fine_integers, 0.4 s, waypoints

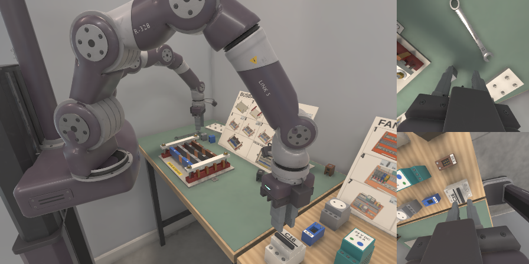R 407 -391 987, 1 0 -100, -100 1 -1, 21. L 527 392 931, 0 0 -100, 65 76 0, 46. Base. Camera 116 -666 1361, 33 87 -38, 93 -38 -6
40671,-39102,98743,-22014,22298,-31,2084,52743,39188,93051,10857,29474,63,4636,0,0,0

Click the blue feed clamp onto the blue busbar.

40649,-39090,98759,-22006,22289,-46,2084,55307,33578,93587,20353,23924,-8,4635,-12,10,-1
